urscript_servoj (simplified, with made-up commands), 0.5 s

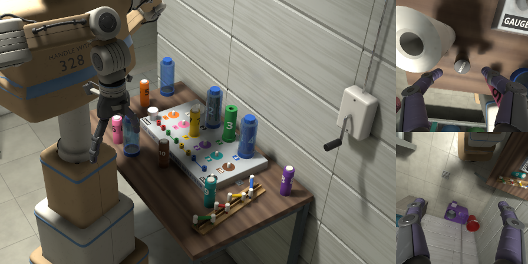R joints 124 21 -103 102 -83 31 79, 367 -180 546, 0 0 -100, 0 100 0, 126, tips 0 -74 146, 0 74 147. L joints -37 49 -88 82 40 -26 -119, -198 373 74, 0 0 -100, 99 -12 0, 69, tips 0 43 146, 0 -42 147. Torso joints 739. Base. Camera 1145 -931 1410, -46 64 -61, 79 61 4
right: servoj([2.1715, 0.3705, -1.8026, 1.7770, -1.4562, 0.5452, 1.3724])
right: rq_move(0)
right: set_thumb([0.000, -0.074, 0.146])
right: set_index([0.000, 0.074, 0.147])
left: servoj([-0.6444, 0.8581, -1.5344, 1.4270, 0.6982, -0.4453, -2.0687])
left: rq_move(116)
left: set_thumb([0.000, 0.043, 0.146])
left: set_index([0.000, -0.042, 0.147])
set_torso([0.739])
set_base([0.000, 0.000, 0.0000])

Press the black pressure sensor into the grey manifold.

left: servoj([-0.6360, 0.8453, -1.5295, 1.3984, 0.6792, -0.4361, -2.0559])
left: rq_move(164)
left: set_thumb([0.000, 0.030, 0.146])
left: set_index([0.000, -0.030, 0.147])
